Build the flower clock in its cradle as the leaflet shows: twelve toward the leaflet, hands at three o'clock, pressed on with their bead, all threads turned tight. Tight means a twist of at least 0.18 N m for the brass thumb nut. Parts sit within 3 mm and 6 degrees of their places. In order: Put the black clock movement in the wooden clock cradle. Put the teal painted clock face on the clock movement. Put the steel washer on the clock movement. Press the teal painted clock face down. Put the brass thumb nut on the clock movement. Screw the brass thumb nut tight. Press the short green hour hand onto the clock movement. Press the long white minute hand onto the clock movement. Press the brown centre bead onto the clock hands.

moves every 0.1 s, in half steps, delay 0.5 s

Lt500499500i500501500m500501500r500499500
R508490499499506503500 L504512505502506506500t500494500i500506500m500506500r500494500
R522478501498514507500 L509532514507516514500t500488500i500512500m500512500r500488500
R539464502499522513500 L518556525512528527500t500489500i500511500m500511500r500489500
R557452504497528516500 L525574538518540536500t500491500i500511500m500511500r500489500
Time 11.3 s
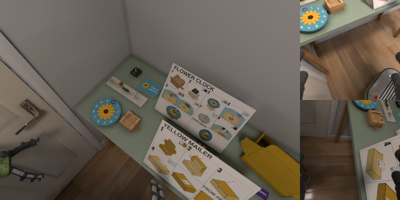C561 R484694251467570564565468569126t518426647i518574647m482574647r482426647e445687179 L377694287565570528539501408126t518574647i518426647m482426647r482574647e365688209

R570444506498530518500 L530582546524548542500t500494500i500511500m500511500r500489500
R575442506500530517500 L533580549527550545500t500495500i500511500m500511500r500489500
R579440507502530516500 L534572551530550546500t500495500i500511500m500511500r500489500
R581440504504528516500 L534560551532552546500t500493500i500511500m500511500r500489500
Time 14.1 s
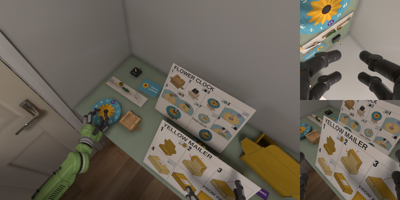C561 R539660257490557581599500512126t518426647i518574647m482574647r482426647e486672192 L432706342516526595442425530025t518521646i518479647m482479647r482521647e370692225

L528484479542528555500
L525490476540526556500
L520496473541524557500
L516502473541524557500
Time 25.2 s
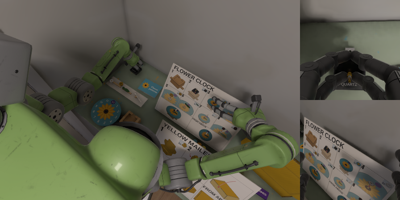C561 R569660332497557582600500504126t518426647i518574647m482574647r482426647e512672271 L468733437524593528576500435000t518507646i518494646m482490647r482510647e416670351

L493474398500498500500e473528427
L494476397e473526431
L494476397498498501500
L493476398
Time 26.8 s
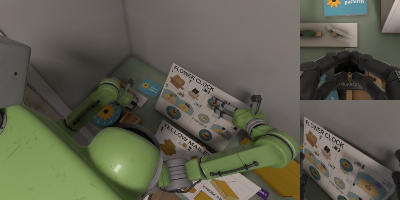C561 R569660332496557582600500504126t518426647i518574647m482574647r482426647e512672271 L464718361523592531579501439000t518507646i518494646m482490647r482510647e385681301

hold
L497500499
hold
hold
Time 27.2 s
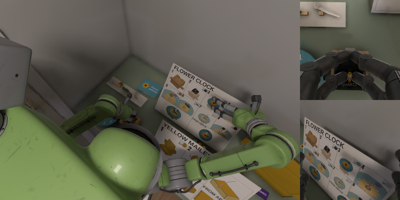C561 R569660331496557582600500504126t518426647i518574647m482574647r482426647e512672271 L463723350524592532580500440000t518507646i518494646m482490647r482510647e380682300

L492500506
L489502514500502500500
hold
hold
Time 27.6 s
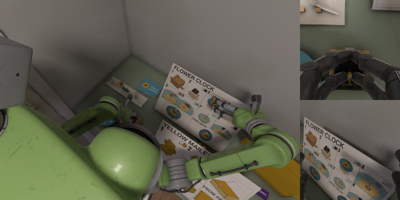C561 R569660332497557582600500504126t518426647i518574647m482574647r482426647e512672271 L464725350524592531580500440000t518507646i518494646m482490647r482510647e380683299

L497498499
hold
hold
hold
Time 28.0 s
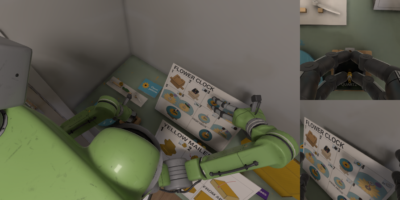C561 R569660332497557582600500504126t518426647i518574647m482574647r482426647e512672271 L462726352524592531579500439000t518507646i518494646m482490647r482510647e380683299

L498500501498500501500
L497502503491498500500
L498504505486498498500
L498506505483500497500
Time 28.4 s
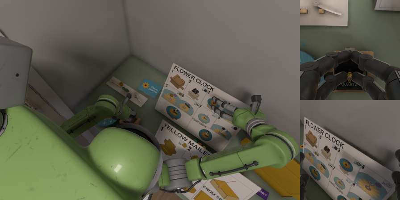C561 R569660332497557582600500504126t518426647i518574647m482574647r482426647e512672271 L462726352524592531579500439000t518507646i518494646m482490647r482510647e380683299

L498508505483500497500
L497508503
L496510502496500500500
hold
L497500503
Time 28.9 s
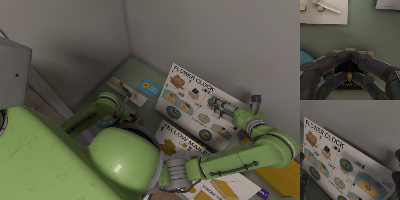C561 R569660332497557582600500504126t518426647i518574647m482574647r482426647e512672271 L462727353524594524580495440000t518507646i518494646m482490647r482510647e382682299

L498500505
L498500505
L498502501504500500500
L498504496511500499500
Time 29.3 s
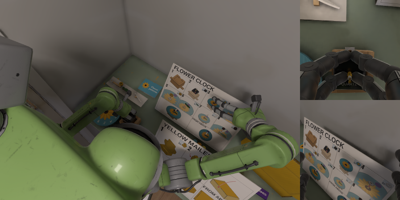C561 R569660332497557582600500504126t518426647i518574647m482574647r482426647e512672271 L462729354525595518580490440000t518507646i518494646m482490647r482510647e384683300

L497504493512500501500
L496506491512500501500
L496508491512500501500
L498510490510500502500
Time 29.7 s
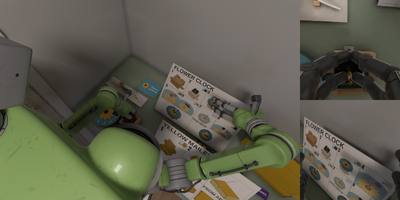C561 R569660332497557582600500504126t518426647i518574647m482574647r482426647e512672271 L462729355525595518580490440000t518507646i518494646m482490647r482510647e384683300

L497512493507500501500
L496500502500500500500
L495500504
hold
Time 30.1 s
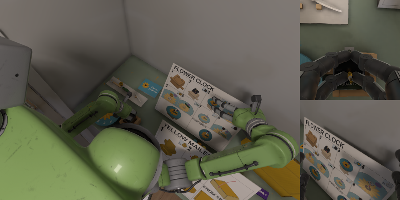C561 R569659331497557582600500504126t518426647i518574647m482574647r482426647e512672271 L462729354524593526580496440000t518507646i518494646m482490646r482510647e381683299

hold
hold
hold
hold
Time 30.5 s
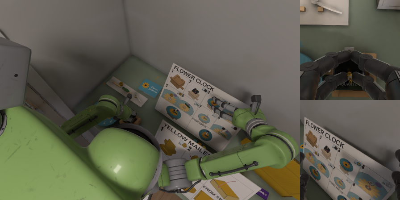C561 R569659331497557582600500504126t518426647i518574647m482574647r482426647e512672271 L462729353524593529580499439000t518507646i518494646m482490646r482509646e380683299

L498498496498500501500
L499496494496500500500
L503492492495500498500
L503490492495500498500
L503490492495502498500
L501492493493502499500
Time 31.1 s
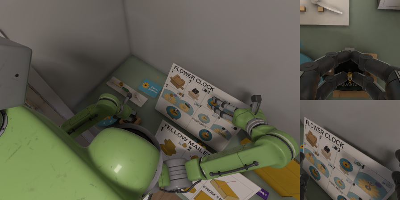C561 R569660331497557582600500504126t518426647i518574647m482574647r482426647e512672271 L462729354523593528580498439000t518507646i518494646m482490646r482509646e381683299

L499500498488500499500
L499506503486500498500
L497510503488500499500
L498508501
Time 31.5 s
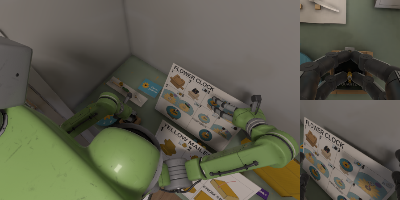C561 R569660332497557582600500504126t518426647i518574647m482574647r482426647e512672271 L463728352524594525579496439000t518507646i518494646m482490646r482509646e381683299

L496506502
L497502503
L498500505
L497498503502500499500
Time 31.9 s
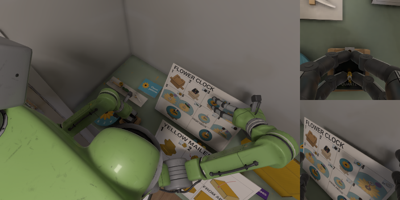C561 R569660332497557582600500504126t518426647i518574647m482574647r482426647e512672271 L463728352525595516579489440000t518507646i518494646m482490646r482509646e384682300

L496500502506500499500
L497504499510500502500
L497506497512500501500
L497506495512500501500
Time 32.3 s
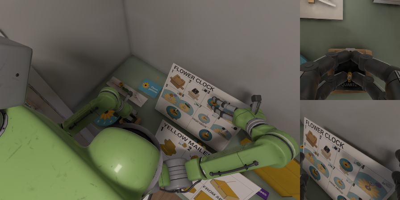C561 R569659332497557582600500504126t518426647i518574647m482574647r482426647e512672271 L463729353525595516579489440000t518507646i518494646m482490646r482510647e384682300

L497508495512500501500
L497508495512500501500
L497506495509500500500
L498506496
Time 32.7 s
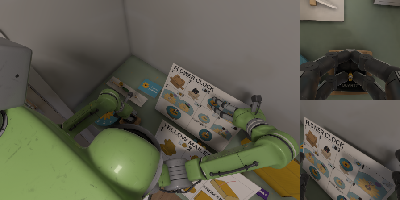C561 R569659331497557582600500504126t518426647i518574647m482574647r482426647e512672271 L463730353525595520579492439000t518507646i518494646m482491646r482510647e383683300

L497504499503500501500
hold
hold
Lt500499500m500503499r500495499
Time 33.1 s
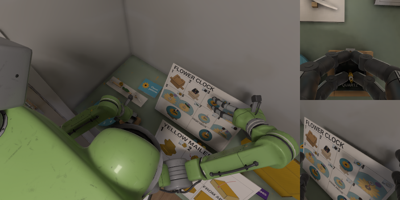C561 R569660331497557582600500504126t518426647i518574647m482574647r482426647e512672271 L464731351524593528579498439000t518507646i518494646m482491646r482511647e381683299

Lt500513504i500489504m500490503r500509503
Lt500539507i500458506m500461506r500539505
Lt500574493i500431498m500427495r500567498
Lt500571482i500425483m500424487r500575487
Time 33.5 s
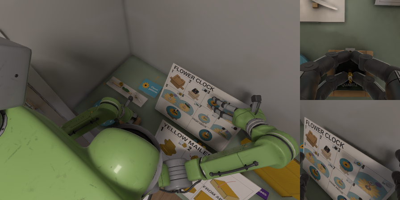C561 R569659331497557582600500504126t518426647i518574647m482574647r482426647e512672271 L464731351524593529579499439000t518507646i518494646m482491646r482510646e380683299

Lt500548479m500444482r500559477
Lt500524484i500469482m500469482r500532481
Li500484489m500484489r500515489
hold
Lm500497497r500502498
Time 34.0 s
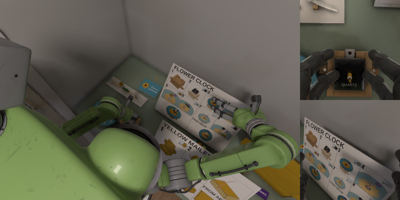C561 R569659331497557582600500504126t518426647i518574647m482574647r482426647e512672271 L463731351523593529579499439107t518565648i518442651m482442651r482558651e380683299

Lt500501498
L497496499
L497476499
L494452501500502500500
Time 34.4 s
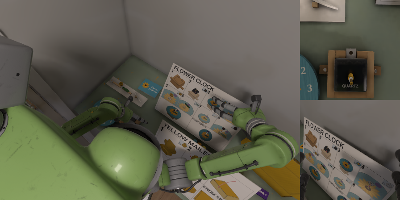C561 R569660332497557582600500504126t518426647i518574647m482574647r482426647e512672271 L463732352523593529579499439126t518596633i518401631m482400631r482600630e380683299

L471440504494508505500
L442444509487516510500
L415472517482526517500
L400504526480532523500
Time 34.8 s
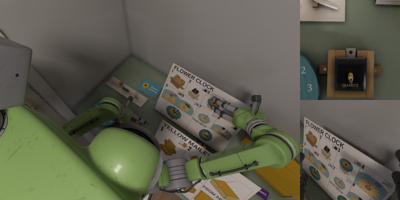C561 R569660332497557582600500504126t518426647i518574647m482574647r482426647e512672271 L463731351524593529579499439126t518601627i518398629m482398629r482602629e380683299

L396528532479532525500
L403540533480530524500
Re500498500 L418546533486526522500e524512509
Re500496500 L438546528490520518500e519518513
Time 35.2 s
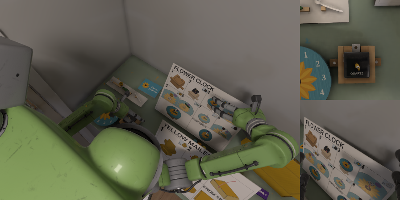C561 R569660332496557582600500504126t518426647i518574647m482574647r482426647e512672271 L455720353521595522574499433126t518601627i518398629m482397628r482602628e380679297

L458542519493512514500
L474534510497506508500
L488520503
L496506500501502502500
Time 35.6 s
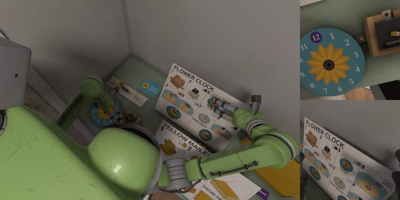C561 R569659331497557582600500504126t518426647i518574647m482574647r482426647e512672271 L437725358510599506559499419126t518601627i518398629m482397628r482602628e383678296

hold
hold
L498512501
L499526503502498499500
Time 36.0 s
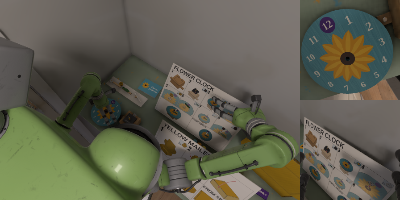C561 R569660332497557582600500504126t518426647i518574647m482574647r482426647e512672271 L427734362500600499550499413126t518601627i518398629m482397628r482602628e386682298

L498536501
L497536499
L497530499
L497522499
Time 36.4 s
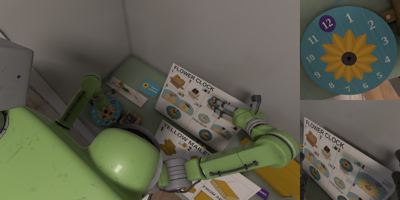C561 R569660332497557582600500504126t518426647i518574647m482574647r482426647e512672271 L427735362500600500549500413126t518601627i518398629m482397628r482602628e386682298

L497512499
hold
hold
L499500498
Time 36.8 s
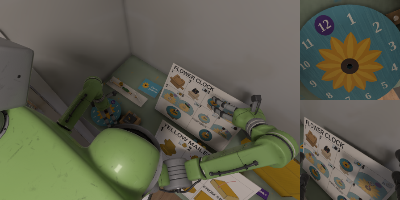C561 R569660332497557582600500504126t518426647i518574647m482574647r482426647e512672271 L427742363500600500550500413126t518601627i518398629m482397628r482602628e386684298

Lt500497502i500503502m500503502r500497502
Lt500491507i500510506m500510506r500490506
Lt500488510i500513508m500513509r500487509
Lt500488509i500512507m500513508r500487508
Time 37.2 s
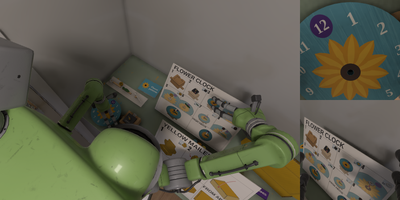C561 R569660332497557582600500504126t518426647i518574647m482574647r482426647e512672271 L427744363500600500550500413126t518601627i518398629m482397628r482602628e386684297

Lt500489508i500511507m500511507r500489507
Lt500501499i500503501m500504502r500496502
L497500499t500496501i500511505m500512506r500487506
Lt500489505i500521509m500522510r500478510
Lt500484508i500527511m500528511r500471512
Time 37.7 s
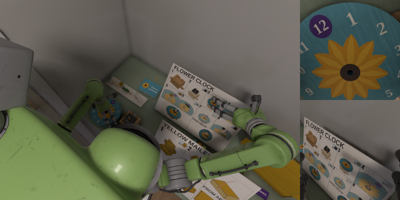C561 R569660332497557582600500504126t518426647i518574647m482574647r482426647e512672271 L427744363500600500550500413126t518590636i518409636m482409636r482591636e386684297

L497498499t500485507r500471511
L497494499i500525510r500471511
L499490498
L499484498
L497480499m500526510
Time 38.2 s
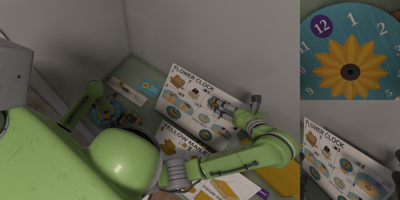C561 R569660332497557582600500504126t518426647i518574647m482574647r482426647e512672271 L427744363500600501550501413126t519588637i518412637m482412638r482589637e386684297

L497476499
L500478500
L500484500
L497492499
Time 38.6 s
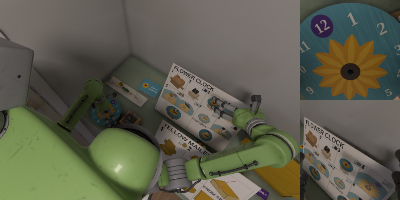C561 R569660332497557582600500504126t518426647i518574647m482574647r482426647e512672271 L427742363500600501550500413126t519588637i518412637m482412638r482589637e386684297

L497496499
hold
hold
L501480497
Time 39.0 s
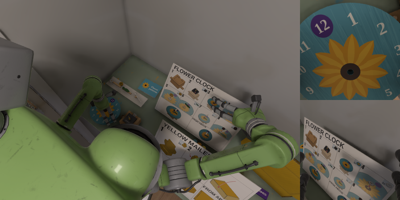C561 R569660332497557582600500504126t518426647i518574647m482574647r482426647e512672271 L427738363500600501550501413126t519588637i518412637m482412638r482589637e386683298

L505458496
L517440490498502501500
L535430484498504501500
L554432478500506500500
L568440471500508500500e517476527
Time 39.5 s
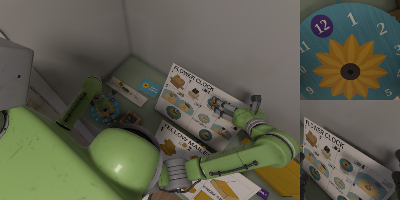C561 R569660332497557582600500504126t518426647i518574647m482574647r482426647e512672271 L427738363500600500550500413126t519588637i518412637m482412638r482589637e386683298

L579456466498508501500e526482532
Re503504501 L586470463498508501500
L586488463498510501500
L579504466497510499500
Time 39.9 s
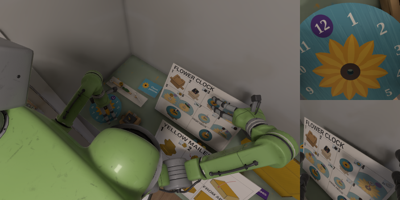C561 R569659332497557582600500504126t518426647i518574647m482574647r482426647e512672271 L431727361500600500549500413126t519588637i518412637m482412638r482589637e387678299

L560524472t499486507m501525510r501470512
L538538482499504498500
L517540490
L503532497
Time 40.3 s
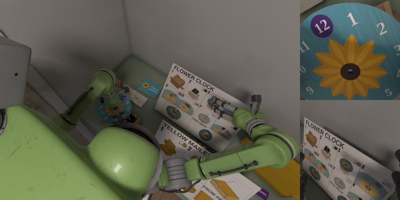C561 R569659332497557582600500504126t518426647i518574647m482574647r482426647e512672271 L447717354499600500544501410126t519588637i518412637m482412638r482589637e391674305

L497518499
hold
hold
hold
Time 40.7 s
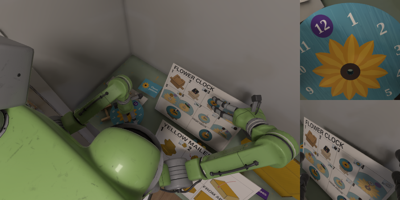C561 R569660332497557582600500504126t518426647i518574647m482574647r482426647e512672271 L462722349498600500539500408126t519588638i518412637m482412638r482589637e398676309

hold
L497500499
L497504499
L497508499
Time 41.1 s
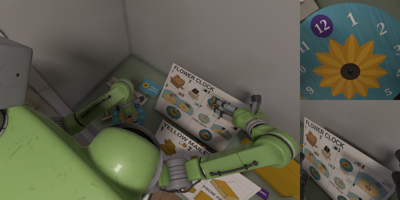C561 R569660332497557582600500504126t518426647i518574647m482574647r482426647e512672271 L462726348499600500539500408126t519588638i518412637m482412638r482589637e398677309

L499510498
L499510498
L497508499
L497506499
L497504499
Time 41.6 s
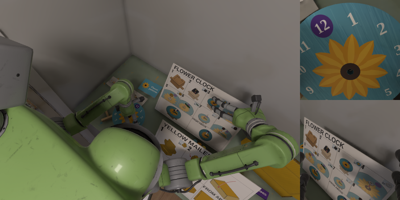C561 R569660332497557582600500504126t518426647i518574647m482574647r482426647e512672271 L462727348499600499539500408126t519588638i518412637m482412638r482589637e398677309

hold
hold
hold
hold
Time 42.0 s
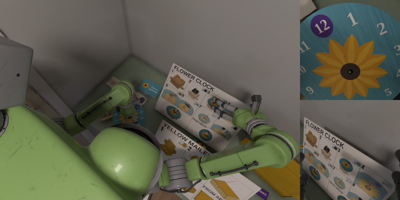C561 R569660332497557582600500504126t518426647i518574647m482574647r482426647e512672271 L462729348499600500538500408126t519588638i518412637m482412638r482589637e397678309

L496500500
L496502500
L497506499
L497508499
L497510499
L497510499t499486506i501525510m501524509r501470511
L497510499
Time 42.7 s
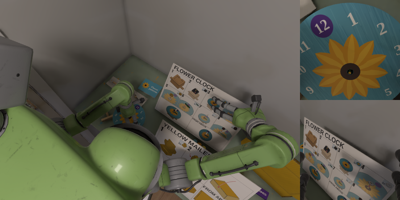C561 R569660332497557582600500504126t518426647i518574647m482574647r482426647e512672271 L462730348499600499539500408126t519588638i518412637m482412638r482589637e397678309

L497510499
L497510499
L497510499
L497510499
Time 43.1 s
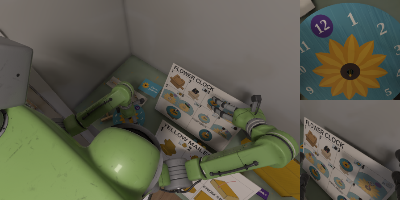C561 R569660332497557582600500504126t518426647i518574647m482574647r482426647e512672271 L462732349499600499539500408126t519588638i518412637m482412638r482589637e397679308

L497510499
L497510499
L497506499
hold
